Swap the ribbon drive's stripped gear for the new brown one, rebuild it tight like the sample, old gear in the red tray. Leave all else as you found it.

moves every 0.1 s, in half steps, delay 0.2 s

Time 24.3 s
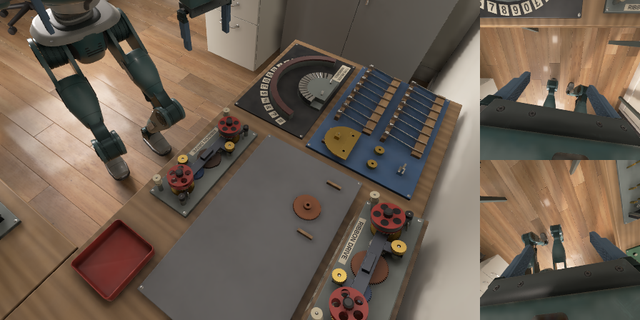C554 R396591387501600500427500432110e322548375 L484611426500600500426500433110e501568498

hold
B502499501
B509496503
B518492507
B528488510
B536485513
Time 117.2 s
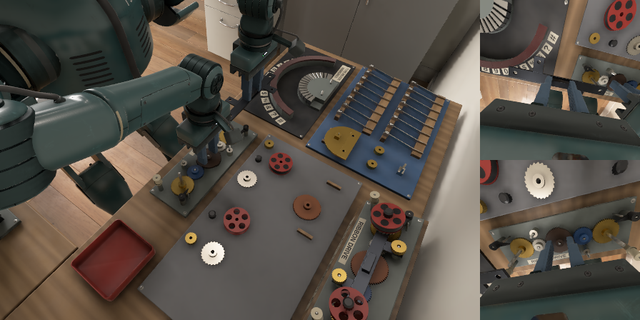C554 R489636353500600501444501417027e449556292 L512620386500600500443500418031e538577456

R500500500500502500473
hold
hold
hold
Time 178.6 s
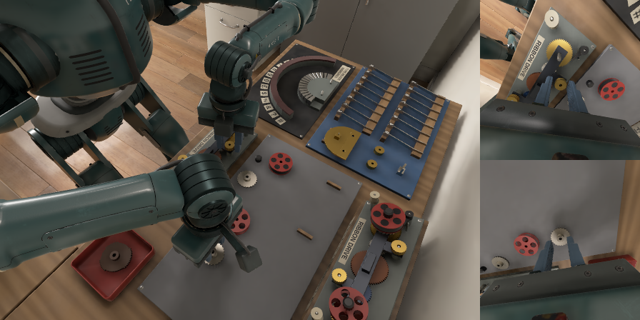C554 R495632299500600501444501417028e424564273 L500632355500600501598500481027e537582420

L500500500500388500500
L500498500500388498500
L500500500500388498500
L500500500500388500500
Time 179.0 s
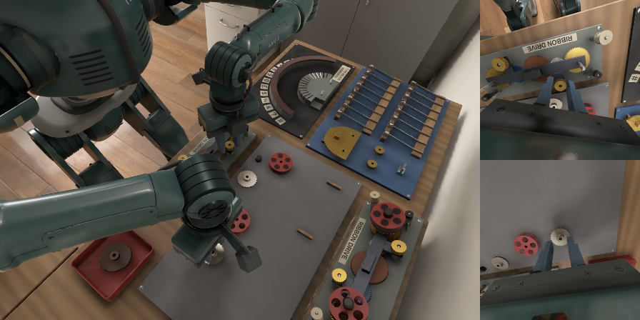C554 R495632299500600501444501417028e424565273 L500632356500600501582500557027e537582420

L500500500500390500500e502494501
L500500500500388500500
L500500500500388498500
L500500500500390498500
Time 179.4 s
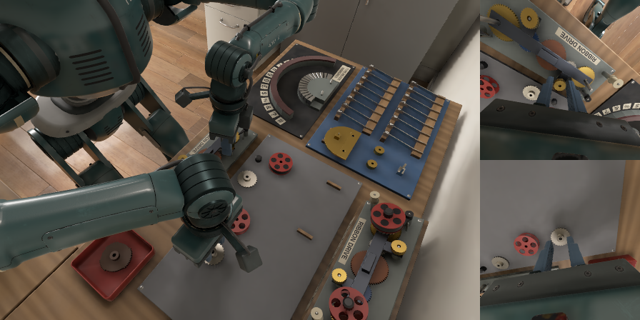C554 R495632299500600501444501417028e424564273 L500632356500600501503499600027e537581420

L500500500500388500500e502496500
L500500500500390500500
L502500500500388500500
L500500500500388500500e500496500
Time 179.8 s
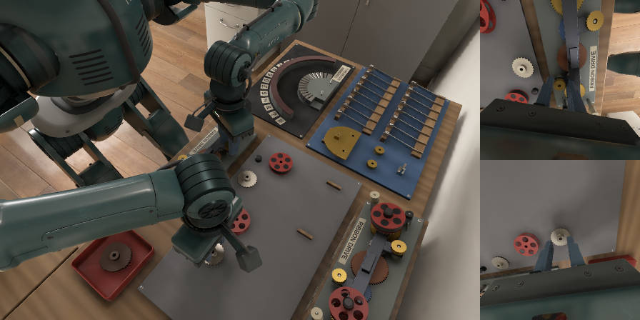C554 R495632299500600501444501417028e424564273 L500632356500600500437500577027e537581420

L500500500500390500500
L500500500500390498500
Re500500502 L500500500500388500500e500494500
L500500500500388500500
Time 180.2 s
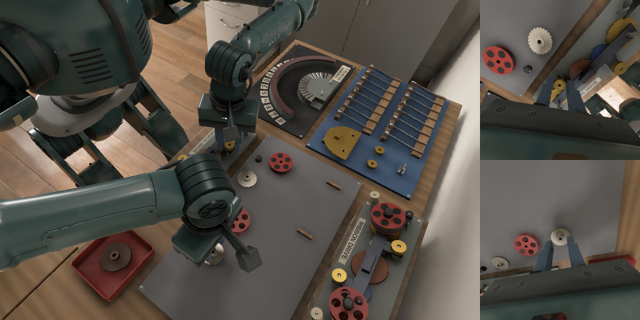C554 R495632299500600501444501417028e425564273 L500632356500600500400500506027e537580420

L500500500500388500500
L500500500500388500500
L500500500500388500500
L500500500500388500500e500494502
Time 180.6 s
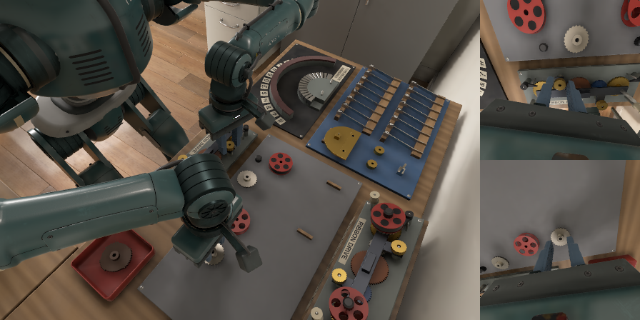C554 R495632299500600501444501417028e424564273 L500632356500600501428500430027e537580420

L500500500500390498500
L500500500500390498500
L500500500500388500500e500492502
L500500500500404500487
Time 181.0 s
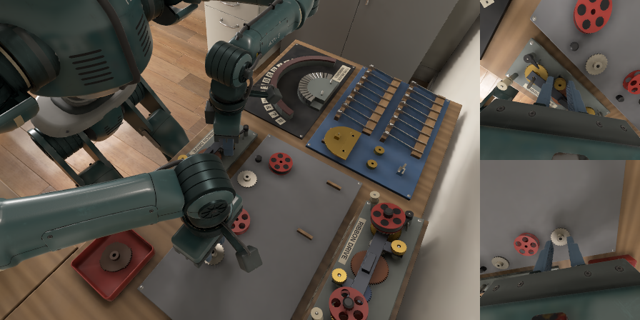C554 R495632299500600501444501417028e424564273 L500632356500600501503501400027e537579420

L500500500500480500500
L500500500500562500500
L500500500500604500500
L500500500500612500500
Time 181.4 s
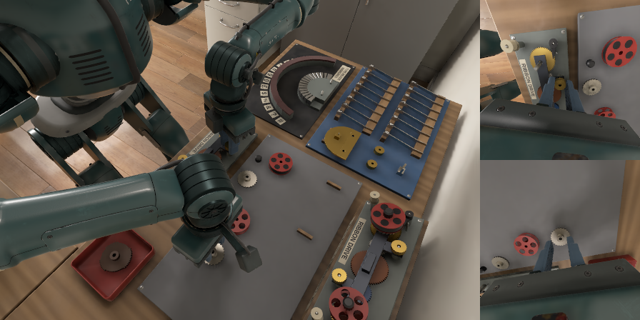C554 R495632299500600501444501417028e424564273 L500632355500600501555501416021e537578420

L500500500500612502500
L500500500500612502500e500498502
L500500500500612502500
L500500500500610500500
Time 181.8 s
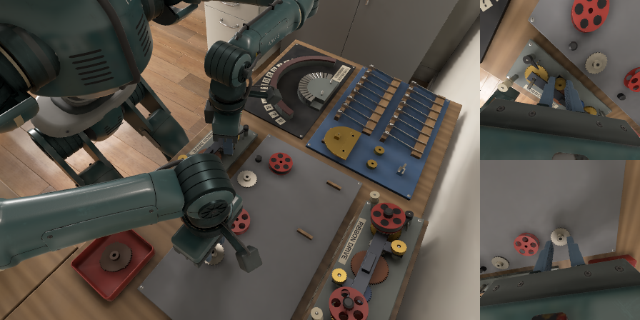C554 R495632299500600501444501417028e424564273 L500632356500600501469501405020e537580420

L500500500500612500500
L500500500500612500500
L498500499500610500500
L498500499500610502500e500496500
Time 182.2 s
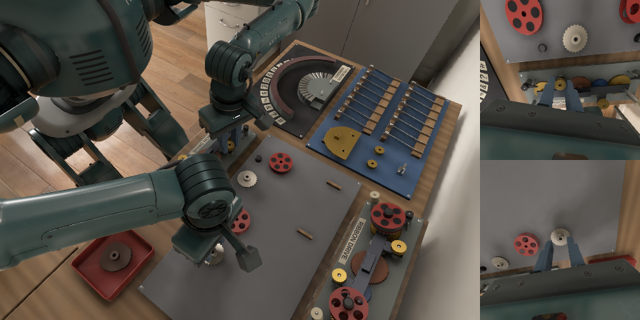C554 R495632299500600501444501417028e424564273 L500632356500600501413500450020e537580420

L498500499500612502500
L498500499500612502500
L498500499500612502500
L498500499500612502500
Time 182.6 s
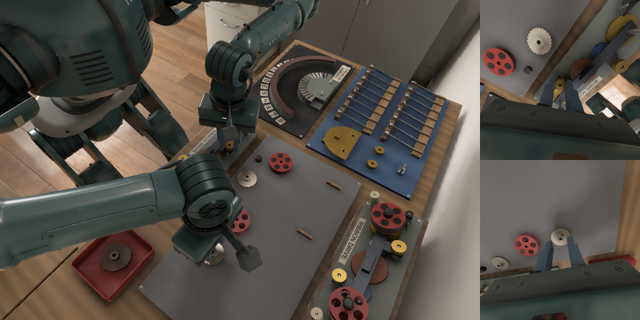C554 R495632299500600501444501417028e424564273 L500632356500600501408500539020e537581420

L498500499500612502500
L498500499500610502500e500500498
L496500501500612502500
L496500501500612502500
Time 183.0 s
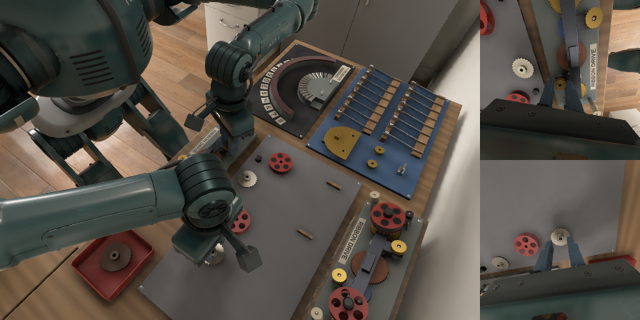C554 R495632299500600501444501417028e424564273 L500632356500600501466499594020e537581420

L496500501500612502500
L496500501500612502500e502496500
L496500501500612502500
L496500501500610502500
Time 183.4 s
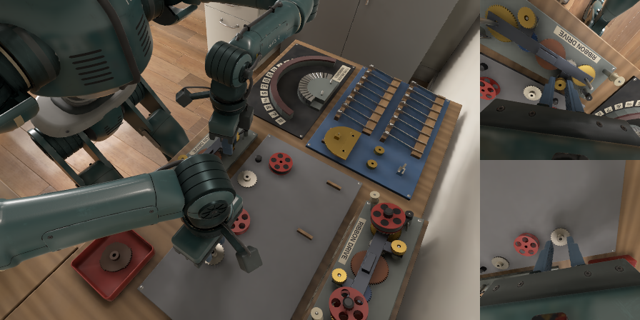C554 R495632299500600501444501417028e424564273 L500632355501600500537499593020e537582420

L496500501500612502500
L496500501500612502500
L498500500502612501500
L499500502502604501500
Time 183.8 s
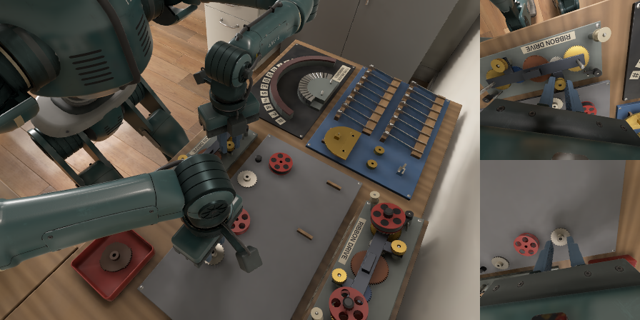C554 R495632299500600501444501417028e424564273 L500632355501600500597499526020e537582420

L499500502500566502500
hold
hold
hold
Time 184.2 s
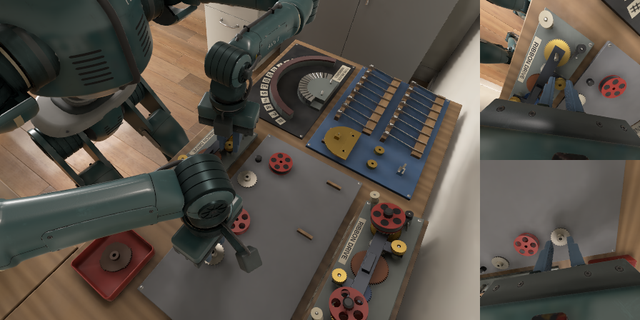C554 R495632299500600501444501417028e424564273 L500632355500600500595500468020e537583420

L498500500500454500510e500490498
L499500502500408500507
L500500500500388500500
L500500500500388500500
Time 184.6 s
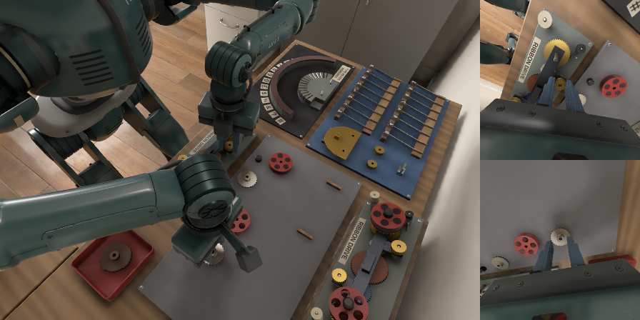C554 R495632299500600501444501417028e424564273 L500632355500600500597500478025e537582420

L500500500500388500500
L500500500500388500500e500492498
L500500500500390500500
L500500500500390498500
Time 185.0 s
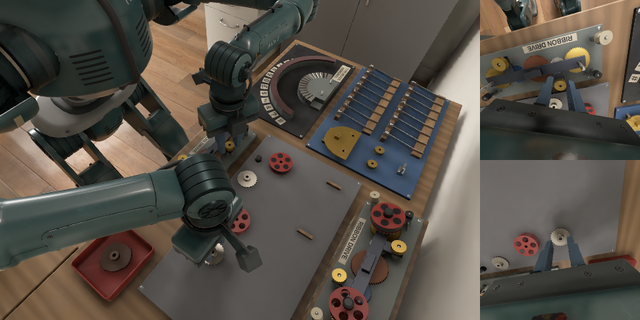C554 R495632299500600501444501417028e424564273 L500632356500600500576500565027e537582420

L500500500500390498500
L500500500500388500500
L500500500500388500500e502496500
L500500500500388500500
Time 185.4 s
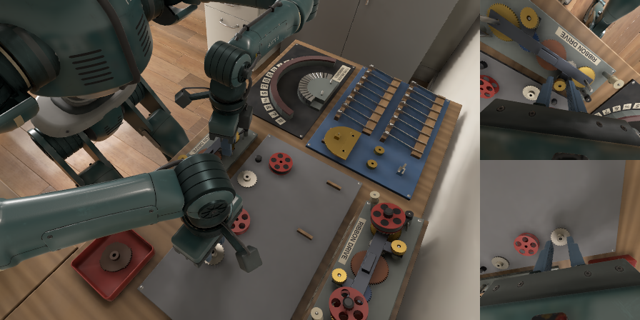C554 R495632299500600501444501417028e424564273 L500632356500600500514500599027e537582420

L500500500500390500500
L500500500500390500500e502496500
L502500500500388500500
L500500500500388500500
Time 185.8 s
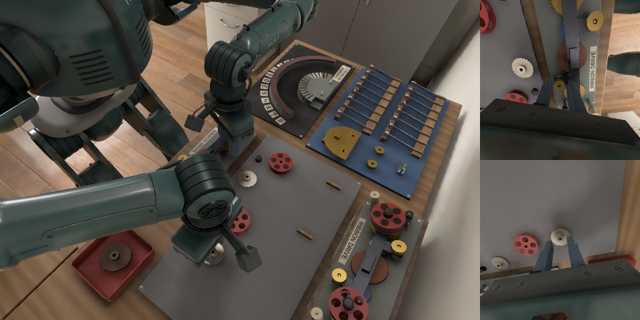C554 R495632299500600501444501417028e424564273 L500632356500600500437500578027e537582420

L500500500500390500500e500496500
Re498506499 L500500500501388498500
L500500500500388498500
L500500500500390500500e500496502
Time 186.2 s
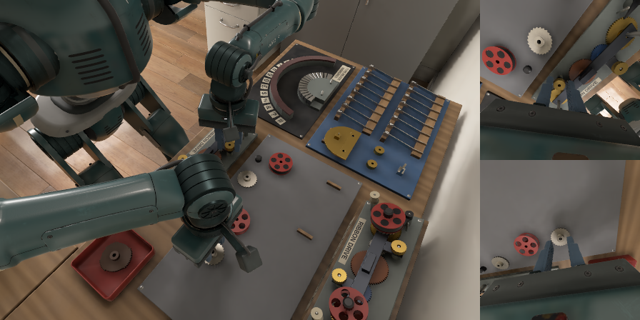C554 R495632299500600501444501417028e425564273 L500632356500600500400500506027e537581420

L500498500500388500500
L500500500500390500500
L500502500500388500500
L500500500500390500500e500494502
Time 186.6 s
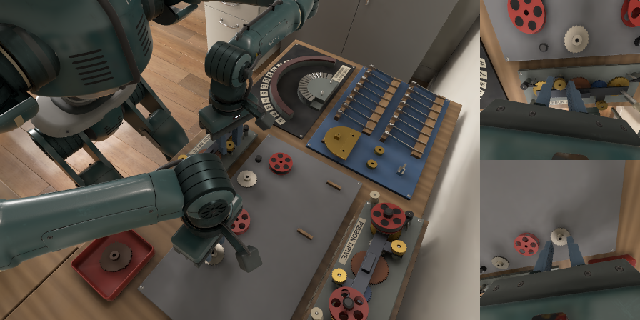C554 R495632299500600501444501417028e424564273 L500632356500600501428501430027e537580420

L500500500500390498500
L500500500500388498500
L500500500500388500500
L500500500500404500487e500492502
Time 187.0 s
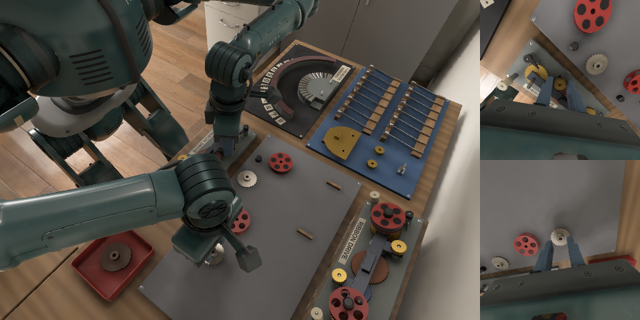C554 R495632299500600501444501417028e424564273 L500632356500600501503501400027e537579420

L500500500500480500500
L500498500500564500500
L498500500500604500500
L498500500500610500500
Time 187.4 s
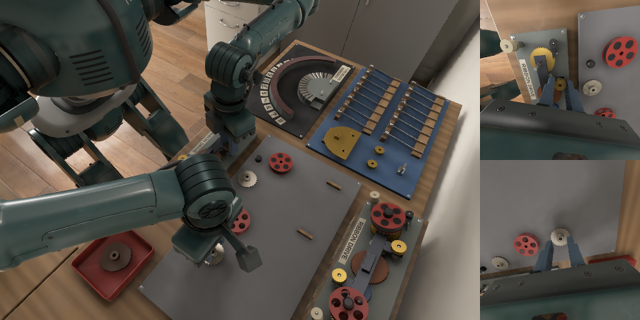C554 R495632299500600501444501417028e424564273 L500632355500600501555501417021e537579420

L498500500500612502493
L500500500500612502504e500500502
L500500500500612502500
L500500500500612502500
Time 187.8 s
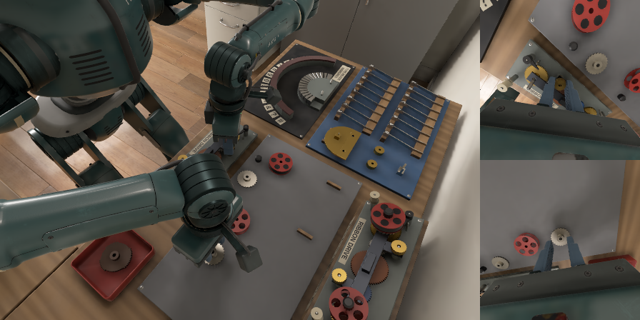C554 R495632299500600501444501417028e424565273 L500632356500600501469501405020e537580420

L498500500500612502500
L498500500500612500500
L498500500500612500500e500498500
L498500500500612502500
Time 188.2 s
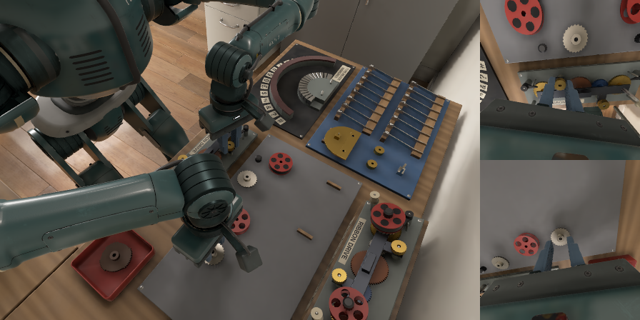C554 R495632299500600501444501417028e424565273 L500632356500600501409500458020e537581420

L498500500500612502500
L498500499500612502500
L498500499500612502500
L498500499500610502500e502498500
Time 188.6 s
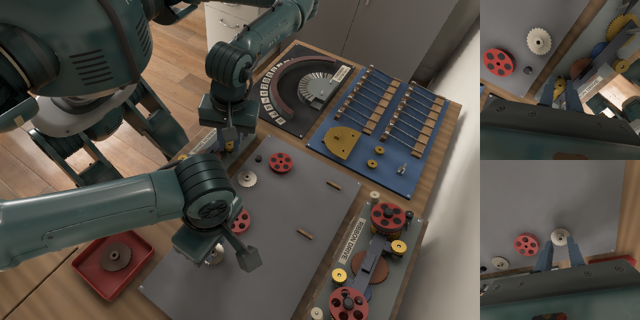C554 R495632299500600501444501417028e424564273 L500632356500600501404500529020e537581420

L498500500500612502500
L498500500500612502500
L498500500500610502500
L498500500500612502500
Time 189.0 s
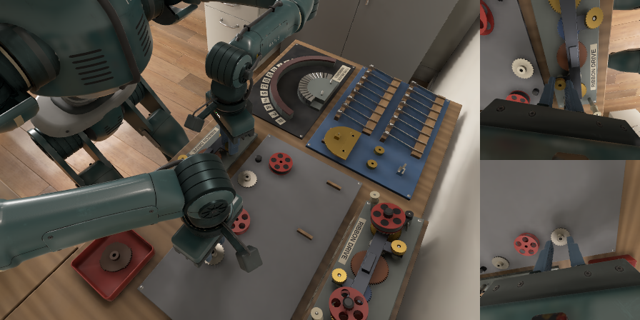C554 R495632299500600501444501417028e424564273 L500632356500600501467499594020e537582420

L498500500500612500500
L496500501500612500500e500496498
L496500501500612502500
L496500501500612502500
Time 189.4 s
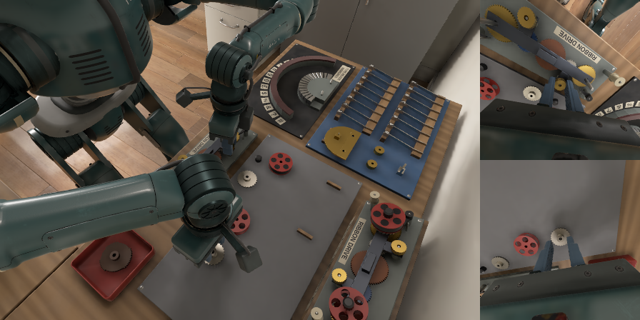C554 R495632299500600501444501417028e424564273 L500632355500600501537499593020e537582420

L498500500500612502500
L498500500500612502500
L498500500500610502500
L498500500500602502500e500492498
